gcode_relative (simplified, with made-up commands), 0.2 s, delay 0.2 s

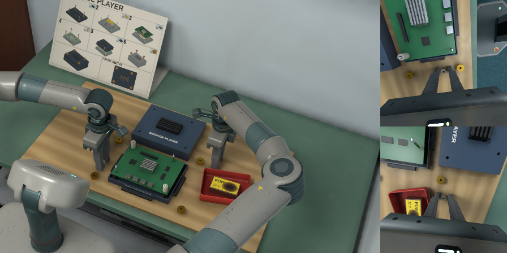R 695 -176 833, 0 0 -100, 100 1 0, 29. L 526 150 831, 0 0 -100, -100 -1 0, 29. Base. Camera -455 -482 2214, 65 23 -72, 40 -91 7

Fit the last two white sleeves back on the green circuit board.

T1 G91 G1 X0.0 Y0.4 Z0.9 A0.0 B0.0 C0.0 S6.9
T2 G91 G1 X0.0 Y-0.5 Z0.6 A0.0 B0.0 C0.0 S6.8
